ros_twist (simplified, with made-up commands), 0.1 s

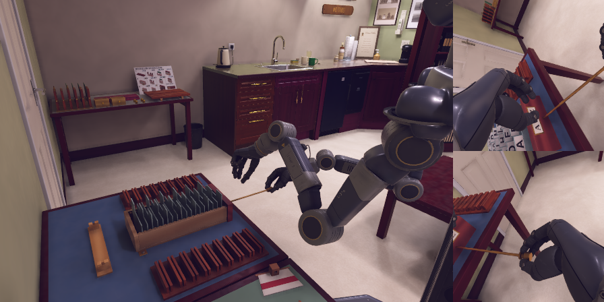R 500 23 23, 24 77 -58, 91 -39 -15, 8, tips 15 34 124, 24 57 125, 6 57 125, -10 43 56, -22 42 51. L 554 155 111, 17 39 -91, -92 39 0, 20, tips 16 -29 125, 24 -64 125, 6 -64 125, -10 -40 66, -21 -40 59. Base. Camera 53 914 600, 55 -74 -39, -80 -60 1

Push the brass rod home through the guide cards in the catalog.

right_twist: {linear: {x: 0.039, y: 0.102, z: 0.000}, angular: {x: -0.06, y: -0.10, z: 0.05}}
right_gripper: {position: 0.000}
right_thumb: {thumb_x: 0.000, thumb_y: 0.000, thumb_z: 0.000}
right_index: {index_x: 0.000, index_y: 0.000, index_z: 0.000}
right_middle: {middle_x: 0.000, middle_y: 0.000, middle_z: 0.000}
right_ring: {ring_x: 0.000, ring_y: 0.000, ring_z: 0.000}
right_little: {little_x: 0.000, little_y: 0.000, little_z: 0.000}
left_twist: {linear: {x: 0.034, y: 0.085, z: 0.206}, angular: {x: 0.00, y: 0.00, z: 0.00}}
left_gripper: {position: 0.020}
left_thumb: {thumb_x: 0.000, thumb_y: 0.000, thumb_z: 0.000}
left_index: {index_x: 0.000, index_y: 0.000, index_z: 0.000}
left_middle: {middle_x: 0.000, middle_y: 0.000, middle_z: 0.000}
left_ring: {ring_x: 0.000, ring_y: 0.000, ring_z: 0.000}
left_little: {little_x: 0.000, little_y: 0.000, little_z: 0.000}
cmd_vel: {linear: {x: 0.000, y: 0.000}, angular: {z: 0.00}}
